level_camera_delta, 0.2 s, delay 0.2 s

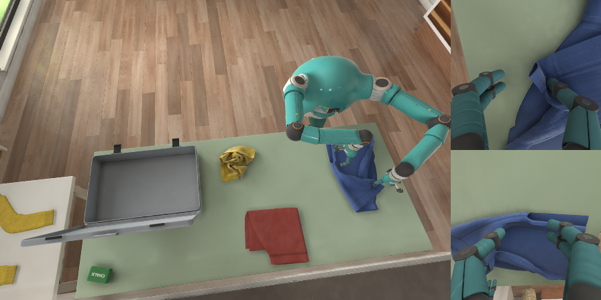R 635 1148 483, 1 100 0, -12 0 99, 69, tips 0 -44 146, 12 43 147, -12 42 147. L 891 1236 355, 19 98 -1, -97 19 -13, 69, tips 0 44 146, 12 -42 147, -12 -42 147. Base. Camera 1269, 0 91 42, 100 0 0

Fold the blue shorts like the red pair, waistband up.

R500500500500500500501i500500500m500500500 L497500499499495502493t500497500i500503500m500503500
